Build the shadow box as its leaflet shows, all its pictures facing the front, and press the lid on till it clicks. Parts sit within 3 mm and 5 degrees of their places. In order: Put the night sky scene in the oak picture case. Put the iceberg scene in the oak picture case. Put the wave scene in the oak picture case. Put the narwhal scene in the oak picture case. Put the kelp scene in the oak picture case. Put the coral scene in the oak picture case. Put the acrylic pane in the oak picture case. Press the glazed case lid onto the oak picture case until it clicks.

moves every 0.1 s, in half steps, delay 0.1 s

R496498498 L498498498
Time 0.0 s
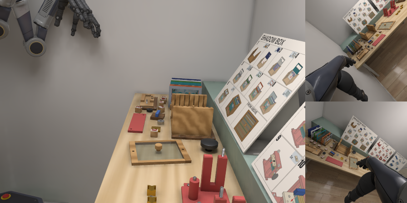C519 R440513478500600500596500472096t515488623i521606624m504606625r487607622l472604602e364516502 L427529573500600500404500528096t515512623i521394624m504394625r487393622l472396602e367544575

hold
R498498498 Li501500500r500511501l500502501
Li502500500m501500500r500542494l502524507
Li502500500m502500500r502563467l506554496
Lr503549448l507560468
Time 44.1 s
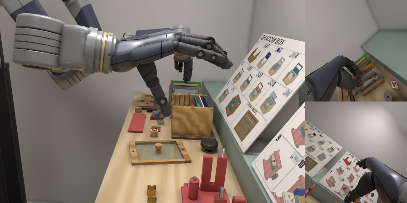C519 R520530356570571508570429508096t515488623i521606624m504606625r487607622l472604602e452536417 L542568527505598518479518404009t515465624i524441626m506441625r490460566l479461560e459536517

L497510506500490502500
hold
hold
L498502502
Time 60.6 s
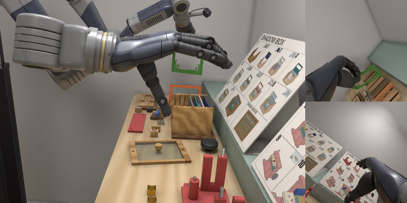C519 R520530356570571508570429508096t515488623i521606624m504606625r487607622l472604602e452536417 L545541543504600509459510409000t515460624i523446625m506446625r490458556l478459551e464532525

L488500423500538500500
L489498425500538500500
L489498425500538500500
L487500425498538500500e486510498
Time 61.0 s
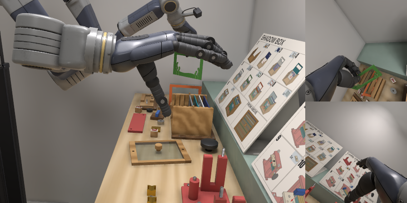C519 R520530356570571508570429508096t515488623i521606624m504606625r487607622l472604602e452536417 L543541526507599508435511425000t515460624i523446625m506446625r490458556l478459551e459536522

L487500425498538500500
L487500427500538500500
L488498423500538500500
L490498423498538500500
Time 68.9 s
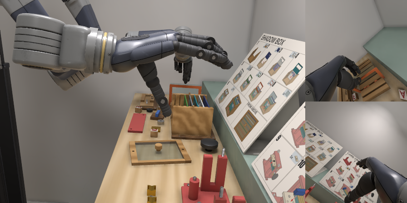C519 R520530356570571508570429508096t515488623i521606624m504606625r487607622l472604602e452536417 L543570534503598517483517403009t515465624i524441626m506441625r490460566l479461560e459536516

hold
hold
L498500500
hold
L498500502
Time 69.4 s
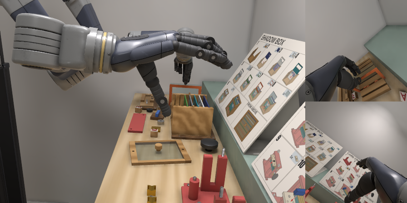C519 R520530356570571508570429508096t515488623i521606624m504606625r487607622l472604602e452536417 L543571535502599517486517403009t515465624i524441626m506441625r490460566l479461560e461535516

L498504502500500498500
L496510499
L496518499
L498522500
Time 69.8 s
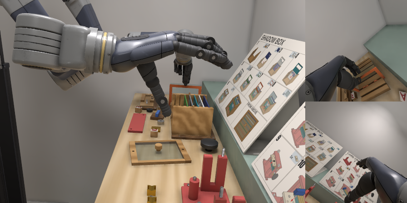C519 R520530356570571508570429508096t515488623i521606624m504606625r487607622l472604602e452536417 L543573535503598517486517403009t515465624i524441626m506441625r490460566l479461560e461535516

L498518500
L498510502
L498504502
hold
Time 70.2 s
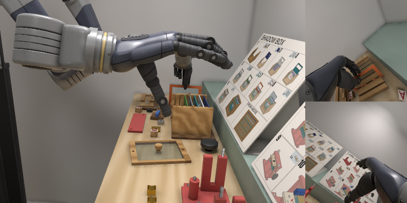C519 R520530356570571508570429508096t515488623i521606624m504606625r487607622l472604602e452536417 L543576535503598517486517403009t515465624i524441626m506441625r490460566l479461560e460535516

hold
Lt500496500i500506500m500505500
hold
Lt500496500i500507499m500506500
Lt500496500m500505500
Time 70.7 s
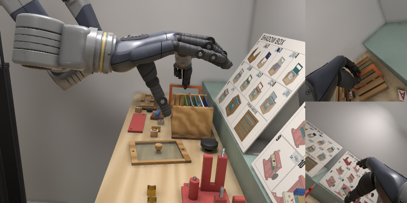C519 R520530356570571508570429508096t515488623i521606624m504606625r487607622l472604602e452536417 L543576534503598517486518403002t515462624i524446626m506445626r490460566l479461560e460535516

Lt500496499i499503499m500501499
Lt501491497i498504499m500502498r500500498l500499498
Lt502487495i498507498m499504497r500500497l501500497
Li498507497m499505497l501500497
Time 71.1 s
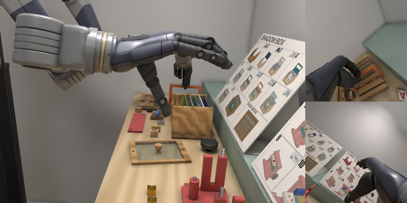C519 R520530356570571508570429508096t515488623i521606624m504606625r487607622l472604602e452536417 L543576534503598517486517403000t515461624i524447626m506446625r490460565l478461558e460535516

Lt501488496i498509497m499507497r500500497l501499497
Lr500500497l501499497
L498492502r500500497
L498484502t502487495r500499497l500500498
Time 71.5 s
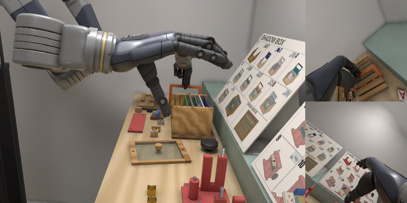C519 R520530356570571508570429508096t515488623i521606624m504606625r487607622l472604602e452536417 L543576534503598517486517403000t515461624i524448626m506447625r490460561l479460555e460535516

L498464500
L500438500i498507497m500505497r500499497l500500498
L498418502
L498406502
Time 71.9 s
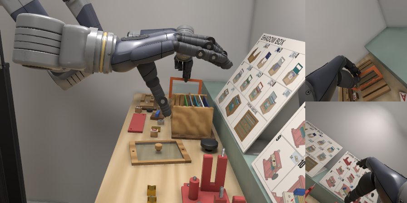C519 R520530356570571508570429508096t515488623i521606624m504606625r487607622l472604602e452536417 L543566535503598517486517403000t515461624i524448626m506447625r490459558l479460552e461535516

L498406500r500499499l500499499
L498414500e527478508
L496430499500504500500
L497450495500512500500r500499499l500499500
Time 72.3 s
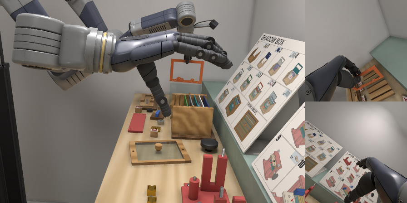C519 R520530356570571508570429508096t515488623i521606624m504606625r487607622l472604602e452536417 L543547534503598517485517403000t515461624i524448626m506447625r490458557l478459551e466531517

L494470487500520502500
L491486478500528502500
L491496468498534502500
L488500458498536500500
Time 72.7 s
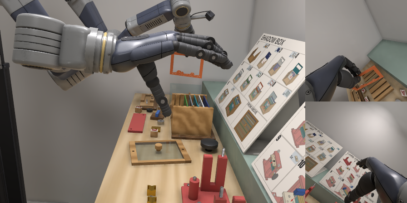C519 R520530356570571508570429508096t515488623i521606624m504606625r487607622l472604602e452536417 L542541531505599516468517407000t515461624i524448626m506447625r490457556l478458551e465532518

L487500451498534500500
L488500449498534502500
L488500449500536502500
L487498451500534502500
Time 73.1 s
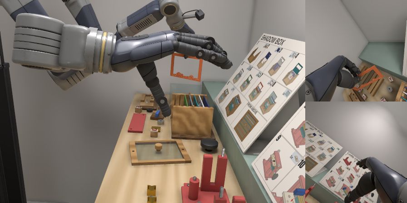C519 R520530356570571508570429508096t515488623i521606624m504606625r487607622l472604602e452536417 L540541520508599513444515419000t515461624i524448626m506447625r490457556l478458551e460536517

L487498451498534500500
L487500451498536500500
L487500451498534502500
L487498451498534502500
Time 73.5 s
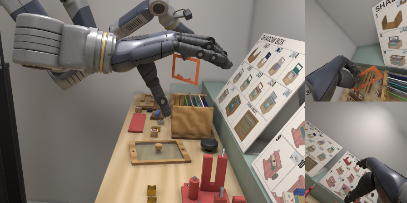C519 R520530356570571508570429508096t515488623i521606624m504606625r487607622l472604602e452536417 L538541508511599510424514436000t515461624i524448626m506447625r490457556l478458551e455538517

L487498451498536502500
L487500451498534502500
L487500451498534500500
L487498451498536500500
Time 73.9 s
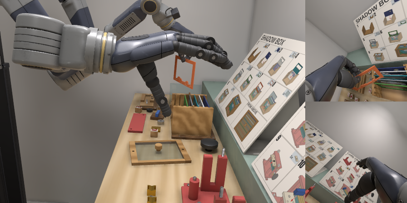C519 R520530356570571508570429508096t515488623i521606624m504606625r487607622l472604602e452536417 L536541497511599506410513458000t515461624i524448626m506447625r490457556l478458551e452540517

L487502451498534502500
L487508451498534502500
L489516456498536502500
L489528464498536500500
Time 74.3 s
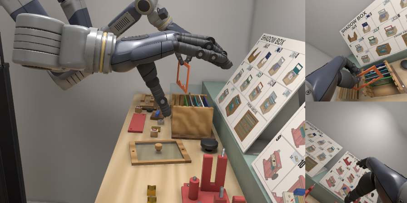C519 R520530356570571508570429508096t515488623i521606624m504606625r487607622l472604602e452536417 L533543486511599502402512484000t515461624i524448626m506447625r490457556l478458551e450541516

L492532476498530500500
L494522487498522500500
L497510493498514500500
hold
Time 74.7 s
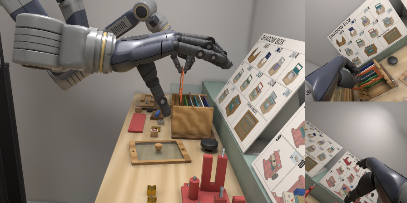C519 R520530356570571508570429508096t515488623i521606624m504606625r487607622l472604602e452536417 L532548480511599498401511504000t515461624i524448626m506447625r490457556l478458551e445543518

hold
L498500502500500500500
hold
L498500502
L498502502498496498500
L499506504498494498500
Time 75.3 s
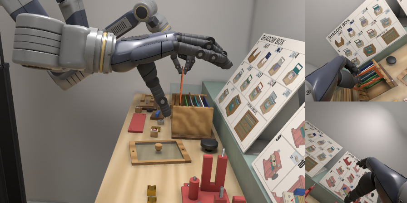C519 R520530356570571508570429508096t515488623i521606624m504606625r487607622l472604602e452536417 L532549480511599498401512505000t515461624i524448626m506447625r490457556l478458551e444543518

L499506504499494496500
L498506502499494496500
L498504500
L498506502
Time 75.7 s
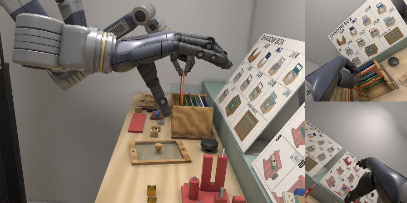C519 R520530356570571508570429508096t515488623i521606624m504606625r487607622l472604602e452536417 L532550481514599497401514501000t515461624i524448626m506447625r490457556l478458551e442544518

L498510502
L498508502t501487495m500505498
hold
L498500502
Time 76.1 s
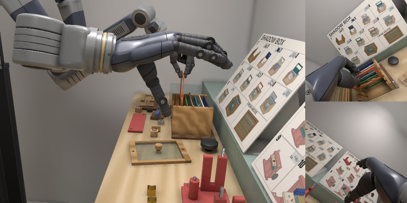C519 R520530356570571508570429508096t515488623i521606624m504606625r487607622l472604602e452536417 L532552481514599497401514501000t515461624i524448626m506447625r490457556l478458551e441544518

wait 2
L498504500
L498514498
L496526499500500498500
L496536501501500494500
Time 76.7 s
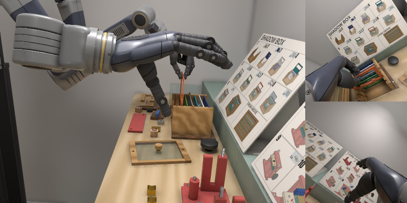C519 R520530356570571508570429508096t515488623i521606624m504606625r487607622l472604602e452536417 L533554480514599497401514501000t515461624i524448626m506447625r490457556l478458551e440545518

L494548501500500488500
L494556501499500482500
L496558501497500479500
L496556501497500479500
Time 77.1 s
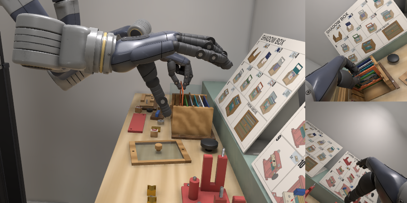C519 R520530356570571508570429508096t515488623i521606624m504606625r487607622l472604602e452536417 L532564480522597497402522501000t515461624i524448626m506447625r490457556l478458551e430547518

L496544501499500484500
L496532501500500490500
L498520502
L498510500
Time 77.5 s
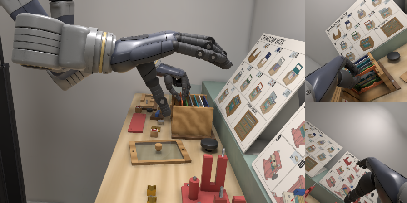C519 R520530356570571508570429508096t515488623i521606624m504606625r487607622l472604602e452536417 L532574480533594496406533500000t515460624i524448626m506446626r490457556l478458551e421548518

L498502500
hold
L498500502
hold
Lt501490497i498506498m500504498
L498500502499498494500t500497499i499502499m500502499
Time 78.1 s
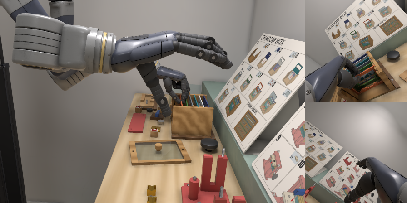C519 R520530356570571508570429508096t515488623i521606624m504606625r487607622l472604602e452536417 L532575480534594496406534500000t515460624i524448626m506447626r490457556l478458551e421548518

L496500501500498488500t500501500i500499500m500499500
Lt500502500i500498500m500498500
Lt500503500i500497500m500497500
L498494502t500503500i500497500m500497500
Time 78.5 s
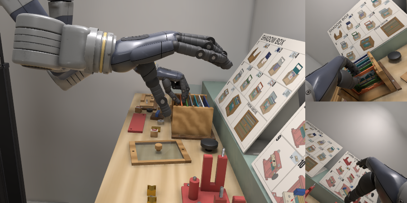C519 R520530356570571508570429508096t515488623i521606624m504606625r487607622l472604602e452536417 L532575480538592497408538499002t514462624i524446626m506445626r490457556l478458551e418548518

L498486502m500497500
L498472502t500499500i500497500m500497500r500500501l500500501
L498460502t501502500i500495500m500496500r500500503l501502503
L499452506498492502500t501504500i500495499m500496500r500501503l500501503
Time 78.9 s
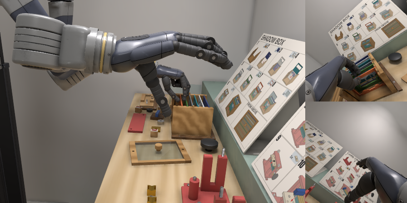C519 R520530356570571508570429508096t515488623i521606624m504606625r487607622l472604602e452536417 L532572480539592497408539499008t514465624i524443626m506442626r490457556l478458551e418548518

L500452512497484504500r500502506l501502505
L504458523497474504500l500501503
L507470535497466506500r500500504l500500503
L509482548495464507500r500500502l500500502
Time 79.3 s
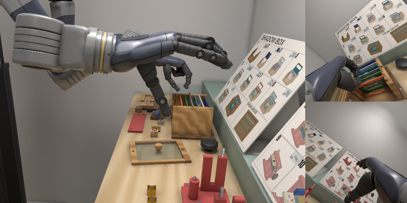C519 R520530356570571508570429508096t515488623i521606624m504606625r487607622l472604602e452536417 L532563483537593500408537488016t515468624i524438625m506438626r490459562l479461556e423548518

L511494558495464507500r500500502
L512498563497464508500l500500501
L512498565497462508500r500500502l501500501
L512498565495462507500e538494504
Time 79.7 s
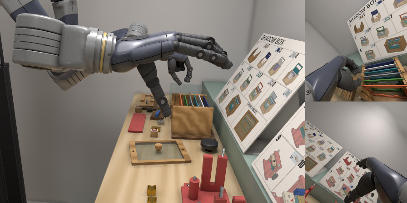C519 R520530356570571508570429508096t515488623i521606624m504606625r487607622l472604602e452536417 L535561495531595506413531462016t515468624i524438625m506438626r490459565l478461558e430547518

L512500563495464507500e540492506
L512500563497464508500
L512498563497464508500
L512498563497462506500
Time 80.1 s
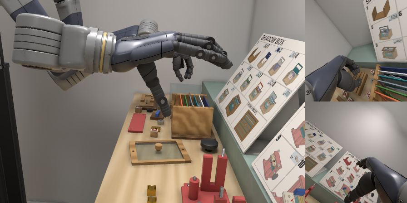C519 R520530356570571508570429508096t515488623i521606624m504606625r487607622l472604602e452536417 L538561509523597510426524437016t515468624i524438625m506438626r490459566l479461559e438545518

L512498563495462505500
L512498565495464507500
L512500565497464508500
L512506565497464508500
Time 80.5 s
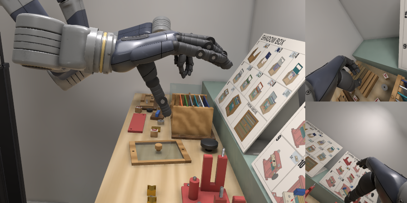C519 R520530356570571508570429508096t515488623i521606624m504606625r487607622l472604602e452536417 L541561523515598512446518418016t515468624i524438625m506438626r490459566l479461559e447542518

L510516562495464507500
L510532552495464507500
L508542542497464506500
L504536527497470504500
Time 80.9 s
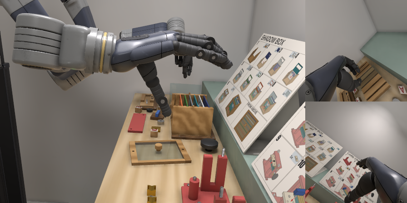C519 R520530356570571508570429508096t515488623i521606624m504606625r487607622l472604602e452536417 L543565537506599511470512405016t515468624i524438625m506438626r490459566l479461559e456538518

L501522516497480504500
L499508508500490502500
hold
hold
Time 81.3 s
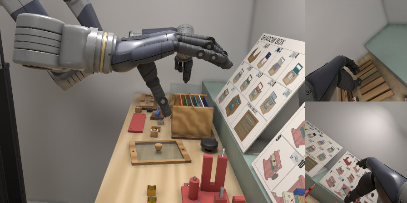C519 R520530356570571508570429508096t515488623i521606624m504606625r487607622l472604602e452536417 L544571541501599510486510402016t515468624i524438625m506438626r490459566l479461559e461535518

hold
L498506500
L500512500
L498518500
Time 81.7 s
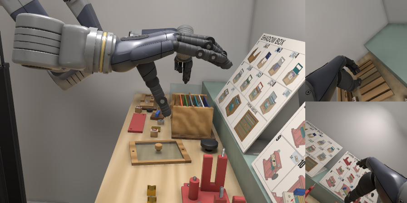C519 R520530356570571508570429508096t515488623i521606624m504606625r487607622l472604602e452536417 L544572541501599511486511402016t515468624i524438625m506438626r490459566l479461559e461535518

L498522500
L498518502
L498510502
hold
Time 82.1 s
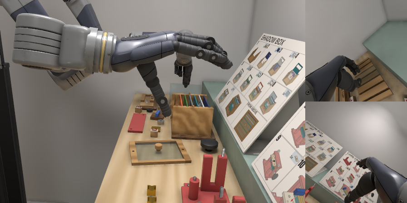C519 R520530356570571508570429508096t515488623i521606624m504606625r487607622l472604602e452536417 L544576541501599511485511402016t515468624i524438625m506438626r490459566l479461559e461535518

L498500500
Lt500497500i500503500m500505499
Lt500496500i500504500
Li500504500m500505500
